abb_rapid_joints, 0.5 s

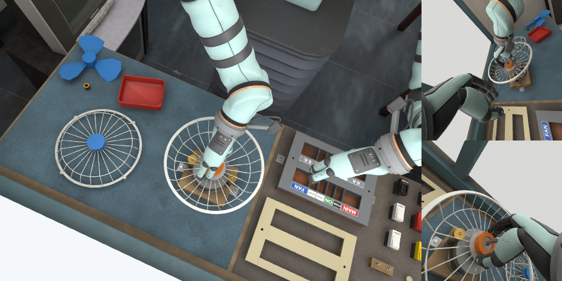R joints 109 18 -126 90 78 -60 143, 513 -18 135, -1 1 -100, 98 -21 -1, 48, tips 13 9 104, 20 70 105, 5 70 105. L joints 34 29 -4 110 96 -119 24, 475 184 244, 0 0 -100, -61 79 -1, 21, tips 12 -23 104, 20 -56 106, 5 -56 105. Torso joints 299. Base. Camera 714 -15 756, -38 -5 -93, -38 92 11
T_ROB_R: MoveAbsJ [108.9,17.7,-125.8,90.3,78.2,-59.7,142.9], vmax, fine, tool0;
T_ROB_R: g_MoveTo 48.5;
T_ROB_R: Set_thumb [12.9,8.8,104.4];
T_ROB_R: Set_index [20.1,69.8,105.5];
T_ROB_R: Set_middle [5.5,69.9,105.4];
T_ROB_L: MoveAbsJ [34.2,29.4,-4.4,110.5,96.2,-119.5,24.4], vmax, fine, tool0;
T_ROB_L: g_MoveTo 21.2;
T_ROB_L: Set_thumb [12.1,-22.6,104.3];
T_ROB_L: Set_index [19.9,-56.3,105.5];
T_ROB_L: Set_middle [5.4,-56.5,105.2];
Set_torso [298.6];
Set_base [0.0,0.0,0.0];

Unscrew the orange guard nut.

T_ROB_R: MoveAbsJ [105.3,6.0,-121.9,67.5,118.9,-88.6,167.5], vmax, fine, tool0;
T_ROB_R: g_MoveTo 37.2;
T_ROB_R: Set_thumb [12.9,15.0,104.4];
T_ROB_R: Set_index [20.1,63.4,105.5];
T_ROB_R: Set_middle [5.5,63.6,105.4];
T_ROB_L: MoveAbsJ [34.3,29.5,-4.5,110.6,96.4,-119.6,24.6], vmax, fine, tool0;
T_ROB_L: g_MoveTo 21.6;
T_ROB_L: Set_thumb [12.2,-22.2,104.4];
T_ROB_L: Set_index [19.9,-56.5,105.6];
T_ROB_L: Set_middle [5.5,-56.7,105.3];
Set_base [-0.1,0.0,0.0];
